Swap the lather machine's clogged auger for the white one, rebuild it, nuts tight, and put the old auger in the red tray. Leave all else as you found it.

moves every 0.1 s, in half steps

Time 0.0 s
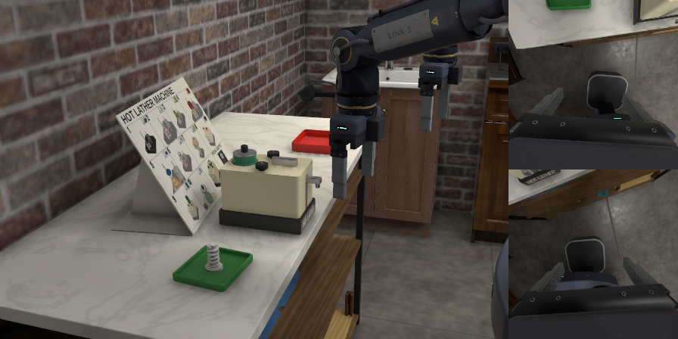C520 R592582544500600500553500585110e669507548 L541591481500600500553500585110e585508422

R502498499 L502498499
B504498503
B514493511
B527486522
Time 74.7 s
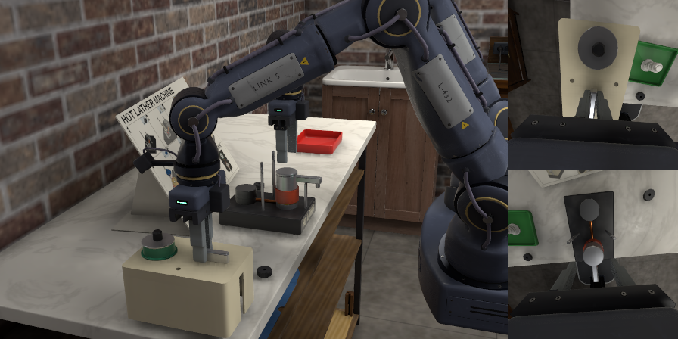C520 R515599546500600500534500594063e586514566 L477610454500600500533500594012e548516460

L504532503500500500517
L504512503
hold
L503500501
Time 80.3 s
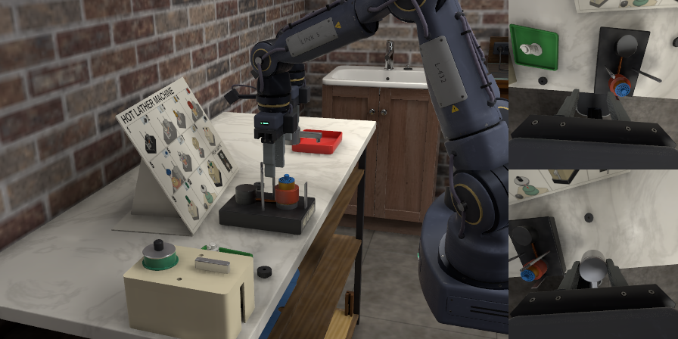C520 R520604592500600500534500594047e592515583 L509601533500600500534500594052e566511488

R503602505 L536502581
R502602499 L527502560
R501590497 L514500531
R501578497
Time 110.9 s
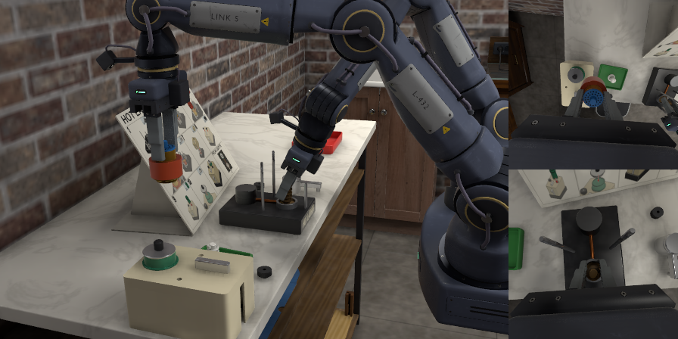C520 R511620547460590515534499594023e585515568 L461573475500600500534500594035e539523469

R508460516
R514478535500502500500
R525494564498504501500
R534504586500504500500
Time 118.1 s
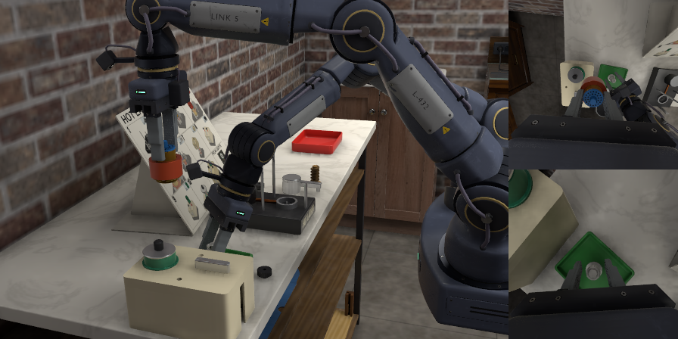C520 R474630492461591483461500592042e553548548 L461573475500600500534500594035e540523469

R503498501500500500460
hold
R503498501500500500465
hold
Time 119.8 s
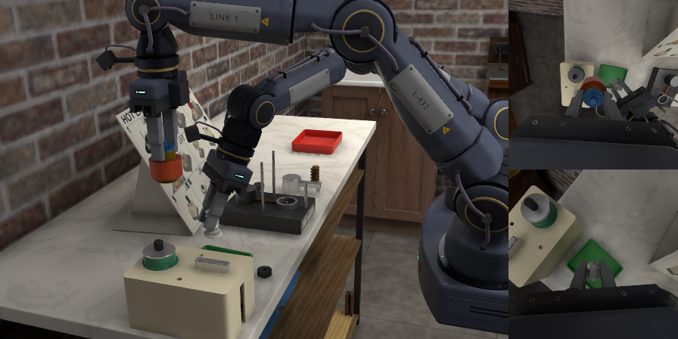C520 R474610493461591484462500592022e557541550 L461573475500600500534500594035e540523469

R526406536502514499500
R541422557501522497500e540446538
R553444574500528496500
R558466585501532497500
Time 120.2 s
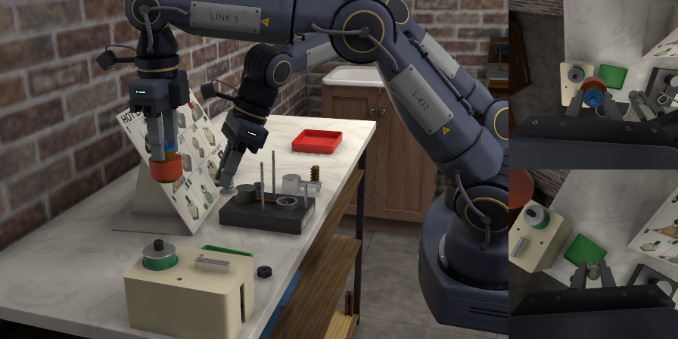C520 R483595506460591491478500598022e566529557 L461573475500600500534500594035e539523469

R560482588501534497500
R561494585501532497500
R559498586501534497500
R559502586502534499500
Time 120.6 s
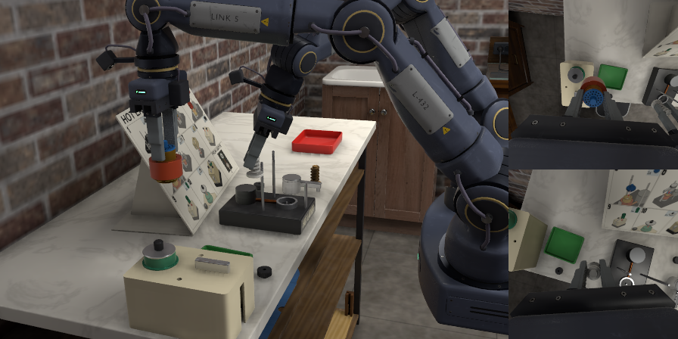C520 R495594524460592501503500600022e579518565 L461573475500600500534500594035e539523469

R561504585503534501500
R561514585501532502500
R559526582501532502500
R551550575501528502500
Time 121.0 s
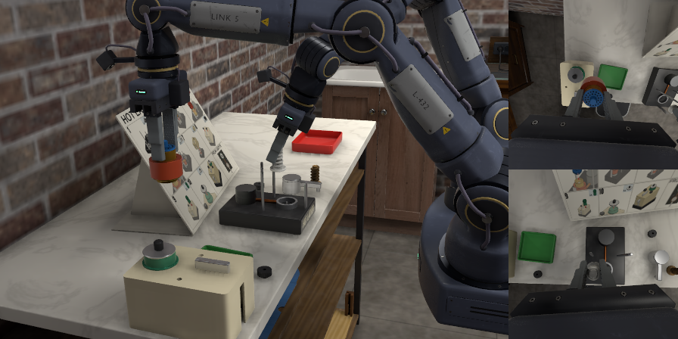C520 R508599542460591511527500596022e592512571 L462573475500600500534500594035e539523469

R540568554501520502500
R523570531501512502500e484506499
R510558511
R504532503
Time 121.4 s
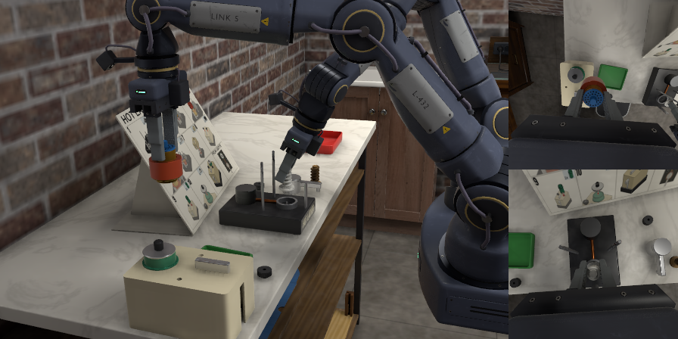C520 R511613547460591514534500594022e590512571 L461573475500600500534500594035e539523469

hold
hold
hold
hold
R500514500
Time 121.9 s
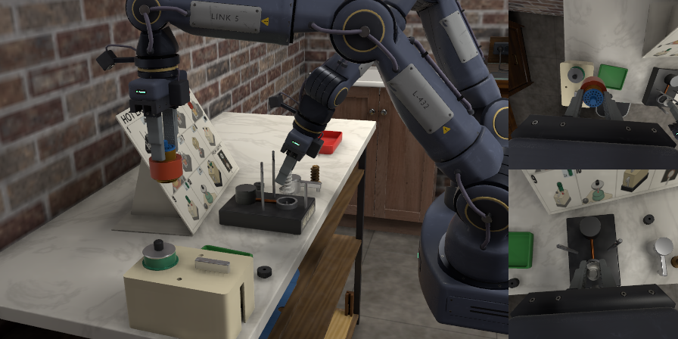C520 R511613547460591514533500594022e590513570 L462573475500600500534500594035e539523469

R500528500
R500528500
R502518499
R504514500
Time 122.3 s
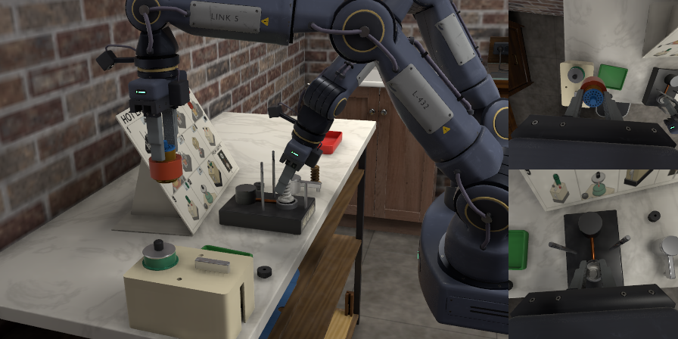C520 R511619547460591514533500594022e586514568 L461573475500600500534500594035e539523469

R503512501
R503506501
hold
hold
R501508502
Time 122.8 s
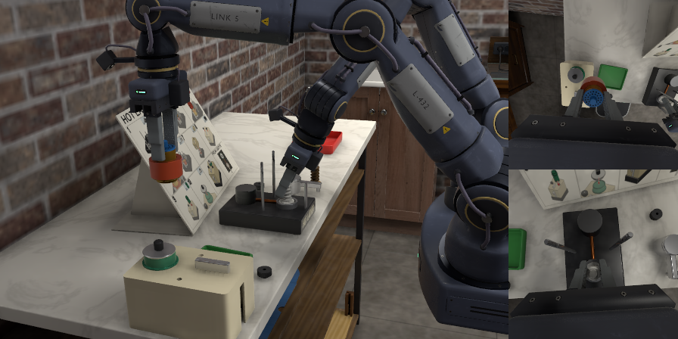C520 R511620547460591514533500594022e585514568 L461573475500600500534500594035e539523469

R501514502500500500517
R501512502
hold
hold
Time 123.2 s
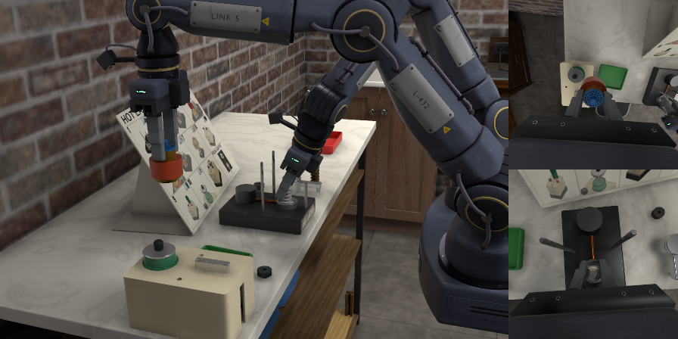C520 R511622547460591514533500594025e584515567 L462573475500600500534500594035e539523469

hold
hold
R504494500 L507494505
R503480501 L522496525
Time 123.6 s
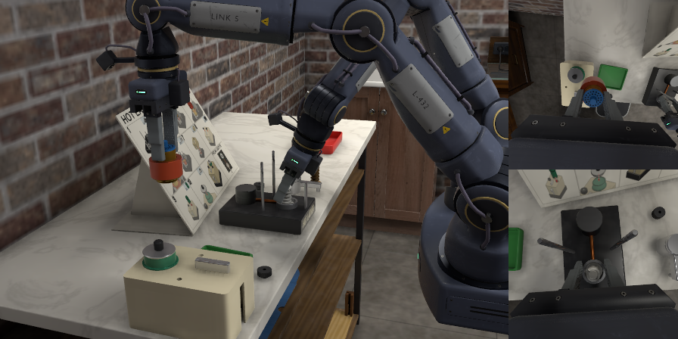C520 R511622547460591514533500594039e584515567 L462573475500600500534500594035e540523469

R503464501 L539496547
R503450501 L554494569
R503438501 L563494582
R506428511499500498500 L569496588
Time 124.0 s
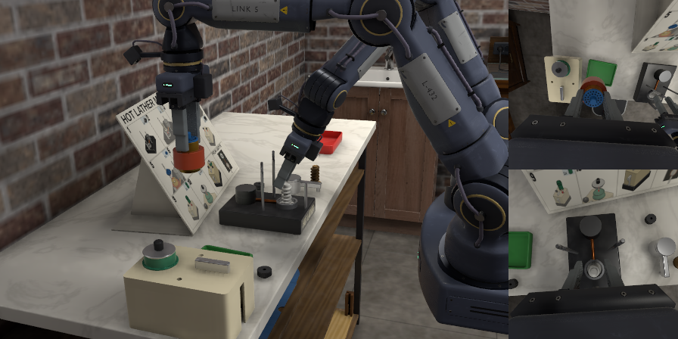C520 R511612547460591514533500594039e590512570 L472573489500600500534500594035e549516472

R506424524497500495524 L569496588e545478526
R511436551495502487500 L568496591
R515456576492502481500 L566496587500500500500
R518476590492500477500 L565496585
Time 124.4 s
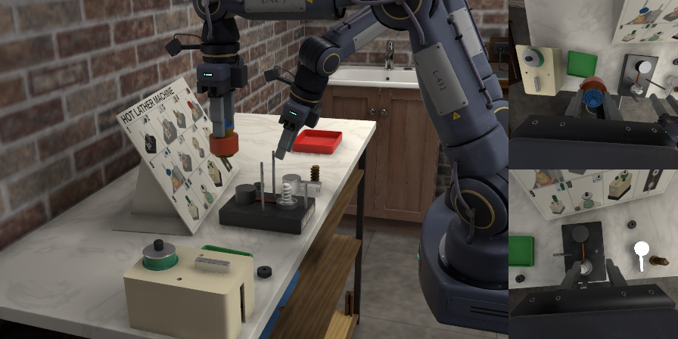C520 R513599558468594511534500594053e597511579 L486573508500600500534500594035e558512477

R518490594491500475500 L565496585
R519500596490500473500 L565498585
R519510596491500475500 L565500585
R518528590492500477500 L567508584
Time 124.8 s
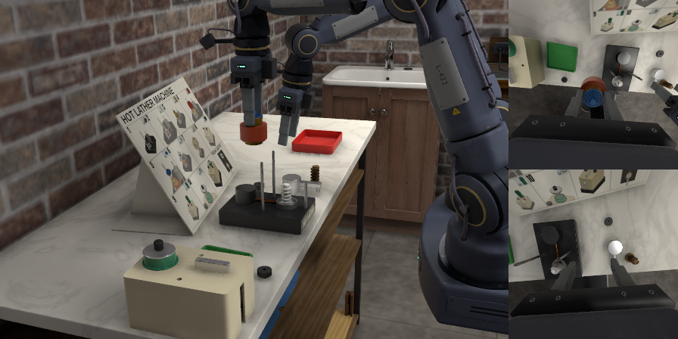C520 R517599578487599504534500594063e597514587 L499573526500600500533500594035e564510482

R518546581493500479500 L566518583
R513566559495500482500 L560538575
R509580538496502488500 L551556566
R504572516 L534576543e507510539
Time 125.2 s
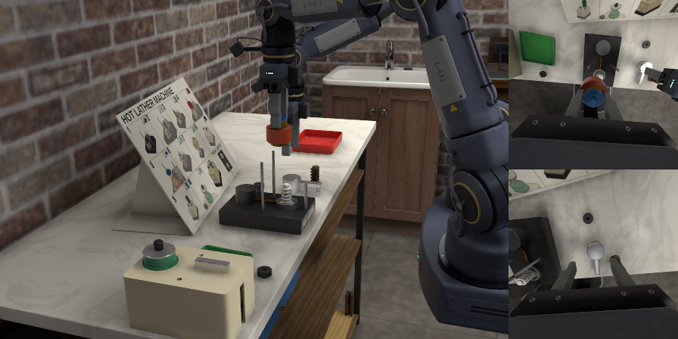C520 R519612592500600500534500594063e590520593 L512581543500600500534500594035e568511489

R505556504 L523588526
R504530498 L514582509
L505560502
L501530497
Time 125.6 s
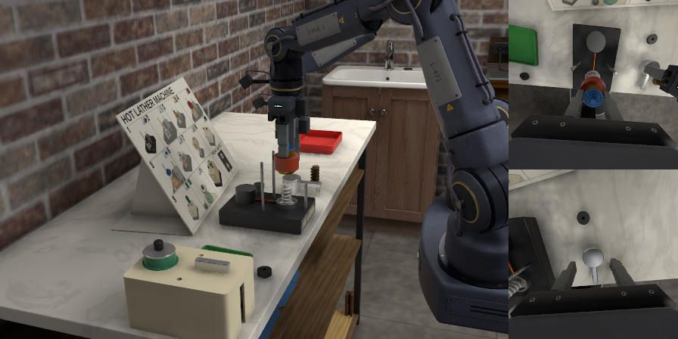C520 R520620593500600500535500594063e588522594 L515598547500600500533500594035e568513495

L501508497
hold
R501498497
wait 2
R501498497 L502496495
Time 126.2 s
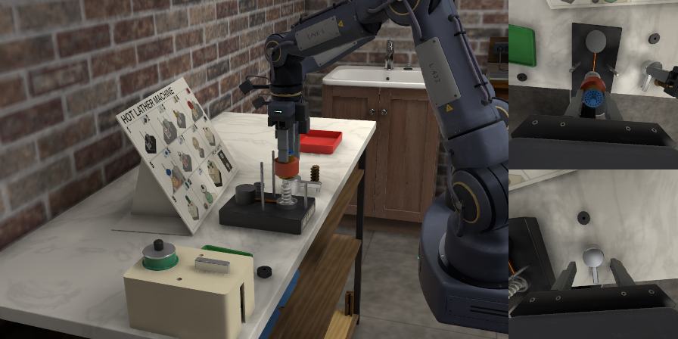C520 R520620593500600500535500594063e588522594 L515600547500600500534500594035e567513495

R500498496
L500496496
hold
hold
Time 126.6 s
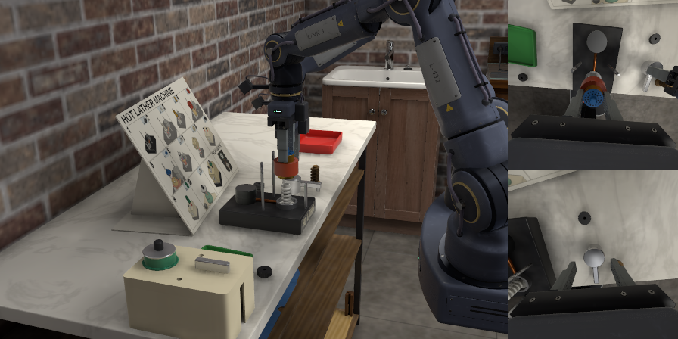C520 R519620592500600500535500594063e587522594 L515600546500600500534500594035e567513494

hold
R504516500 L504520498
R506536499 L504544498
R504550500 L504554498
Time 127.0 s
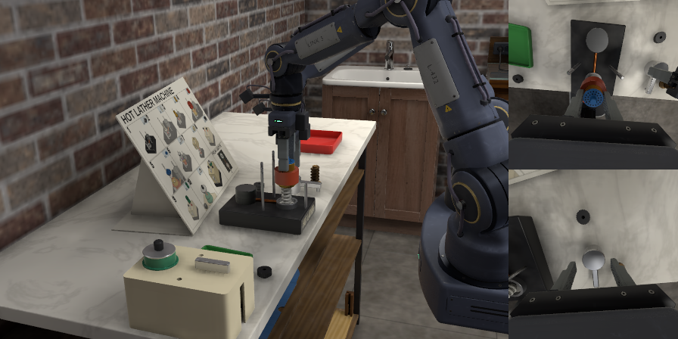C520 R520625592500600500535500594063e586523594 L515606546500600500533500594035e566514496

R502550499 L504548498
R504542498e481520510 L504536498
R504528498 L501522497
R502514499 L501514497
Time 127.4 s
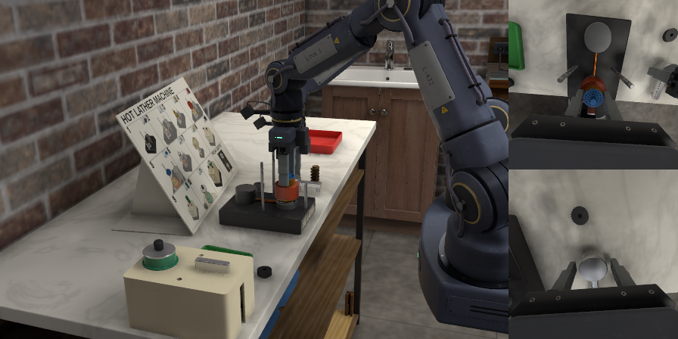C520 R520634592500600500535500594063e582527596 L515614546500600500534500594035e564516499

L501512497
hold
hold
R501498497500498500460
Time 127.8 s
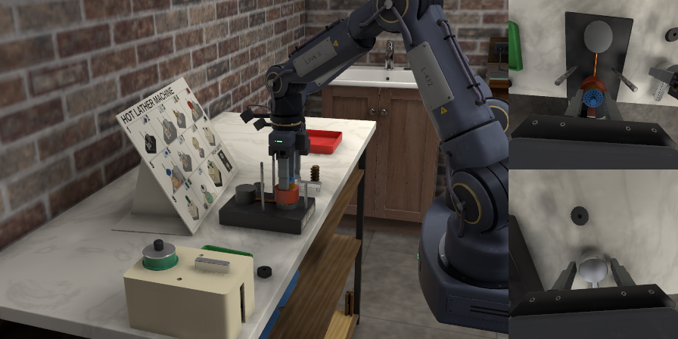C520 R520634593500600500535500594063e582527596 L515615546500600500534500594035e564517499

R501498497500498500460
R502498499500500500460
hold
R504498498500500500460
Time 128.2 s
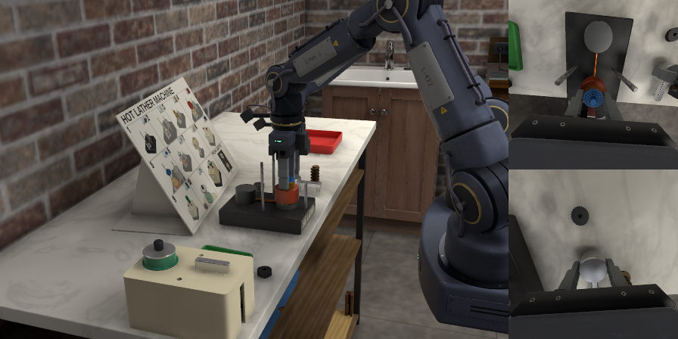C520 R520634593500600500534500594048e582527596 L515615546500600500534500594035e564517499

R503498496500500500490
R501498497500500500490
R501498497500500500490
hold
R502498499
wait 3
L504500498500500500514
hold
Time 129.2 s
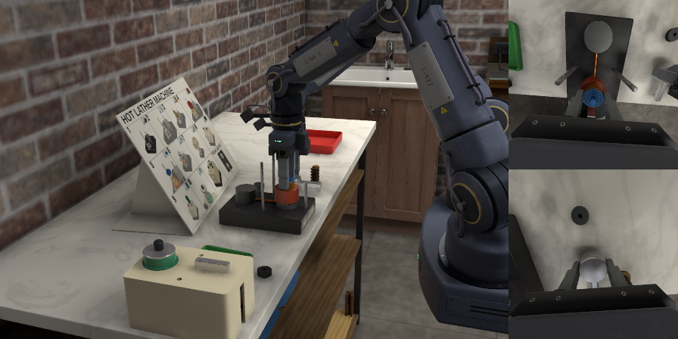C520 R520634593500600500534500594047e582527596 L515615546500600500533500594035e564517499

hold
L501498497
hold
hold
R501490497 L502484499
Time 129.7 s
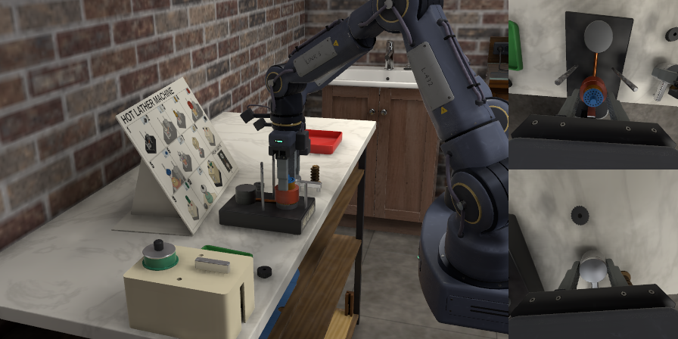C520 R520634593500600500534500594047e582527596 L515615546500600500534500594049e564517499

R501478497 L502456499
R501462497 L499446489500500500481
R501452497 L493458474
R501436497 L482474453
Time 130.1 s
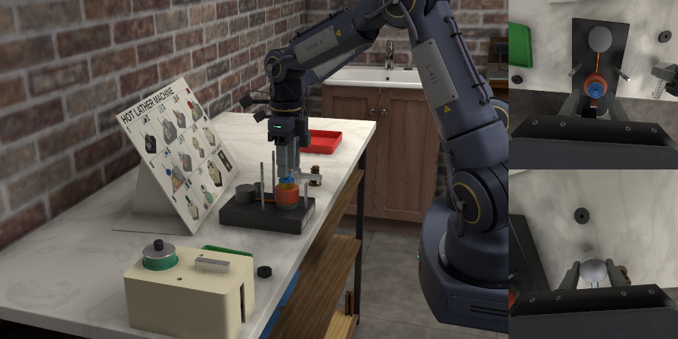C520 R520627592500600500534500594047e585524595 L514607544500600500534500594049e565514495

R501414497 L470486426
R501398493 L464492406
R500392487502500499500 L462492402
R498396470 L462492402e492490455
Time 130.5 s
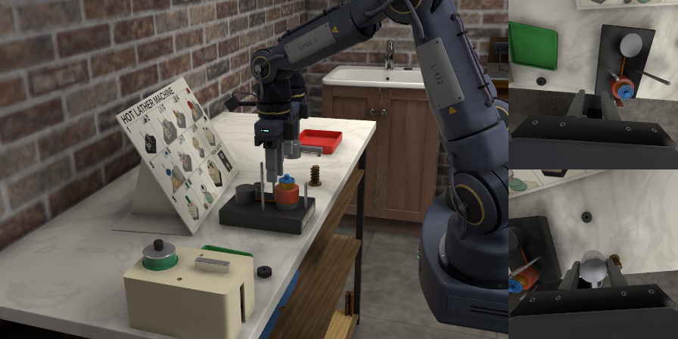C520 R520607591500600500534500594047e592518593 L507604527500600500534500594030e563511484

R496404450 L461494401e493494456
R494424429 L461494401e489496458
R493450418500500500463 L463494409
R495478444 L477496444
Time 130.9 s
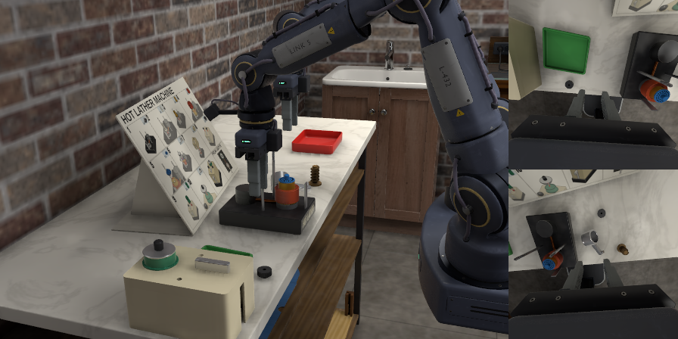C520 R518591578500600500534500594037e594515587 L498603506500600500534500594030e561510475

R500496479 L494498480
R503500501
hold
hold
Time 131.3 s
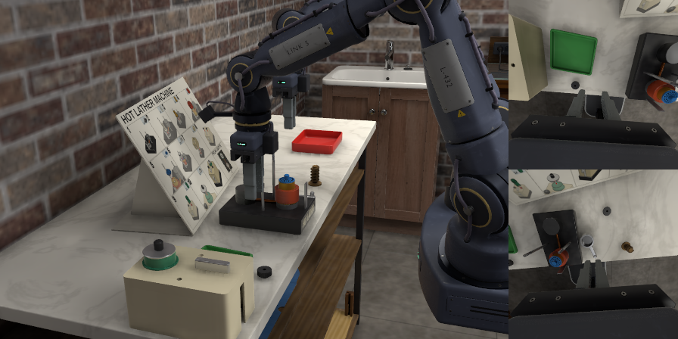C520 R518591575500600500534500594000e594515586 L497603504500600500534500594030e561510474

hold
hold
R507512496500494504528 L502470499500500500533
R514528493501486511500 L500444500502500499500
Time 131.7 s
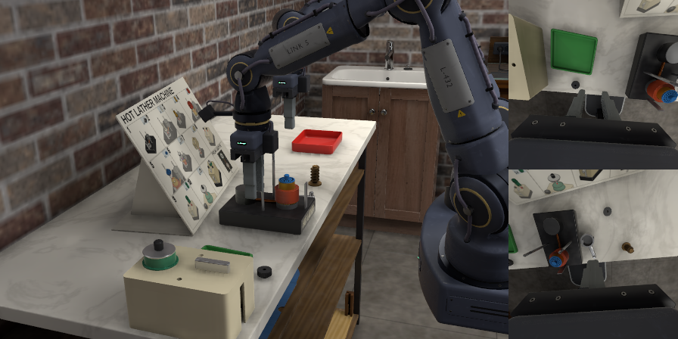C520 R518592575499600500532500595000e595515587 L497601504500600500534500594030e562510473

R520542492502480517500 L496438505510498497500
R522550491503478519500 L492452511518494495500
R524560490505476518500 L487470514525492491500
R523566488505478518500 L483482518530490489500
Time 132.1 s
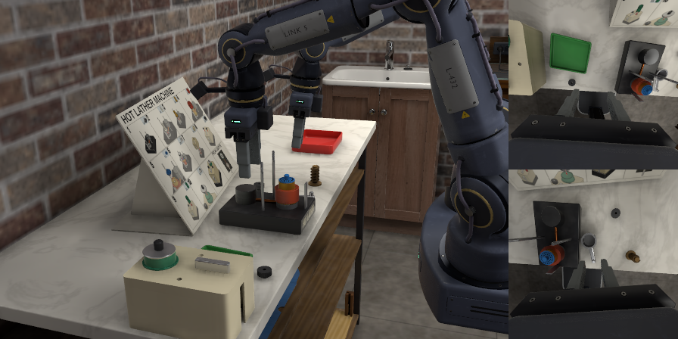C520 R523603573486599501517501599028e601513588 L495591506504599512530488595059e562509469

R519574490503484514500 L481486519534490487500
R515580490502490508500 L482486521534490487500
R510568493 L481486519532490488500
R508552494 L481486519534490487500
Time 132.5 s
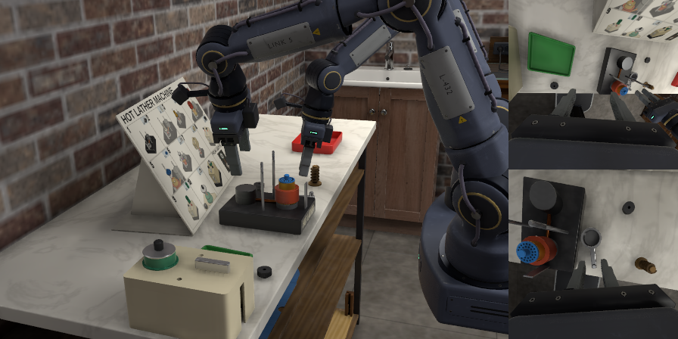C520 R525619571480598502508500600028e597514588 L491588510512593536520463590063e556512466

R505526497 L483484518533492485500
L481482519533492485500
R502498499 L481484519533492485500
L480484517532492483500
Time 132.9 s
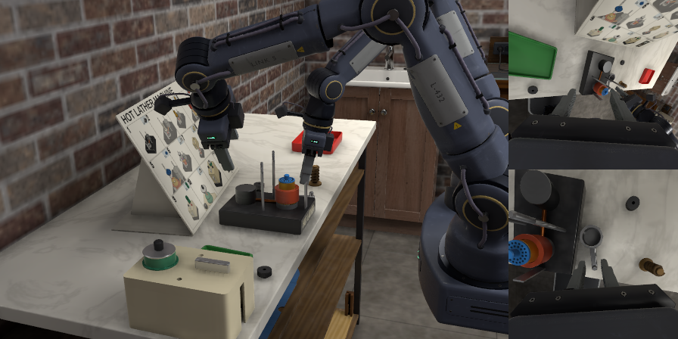C520 R526622570480598502508500600028e595515588 L486585514519580558509440580063e549516463

L480482517532492483500
L481480519532492483500
L482480517532492483500
L482480517534494482500
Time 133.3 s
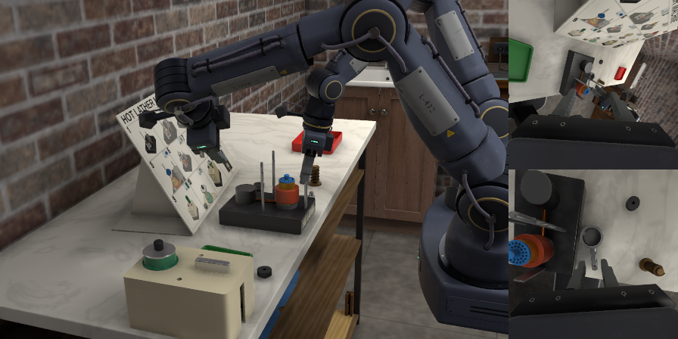C520 R526622570480598502508500600028e595515588 L481581518524561576496423563063e541521461

L482482517531494481500
L481482515529494482500
L484482513526496484500
L489486508520498487500
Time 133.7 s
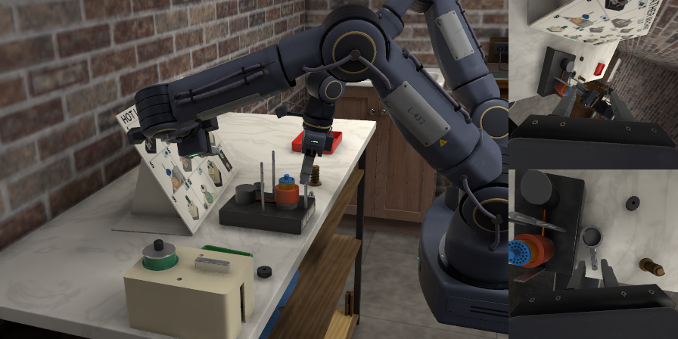C520 R526622570480598502509500600028e595515588 L477577521528540587483412545063e534528459

L496494505
hold
L503498501
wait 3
R503500501 L503500501
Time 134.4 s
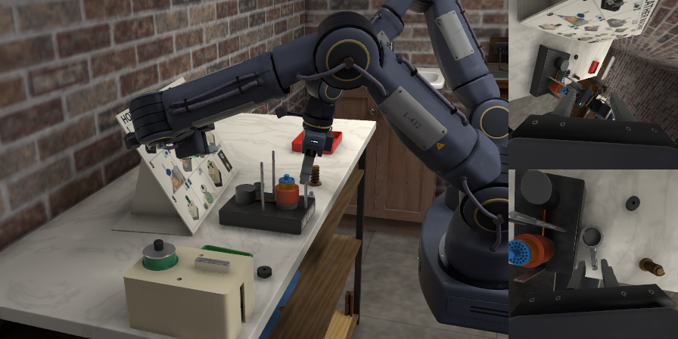C520 R526622570480598502509500600028e595515588 L476576522528535589481411541063e533529459

L505500502
Le499500507
L503498501
hold
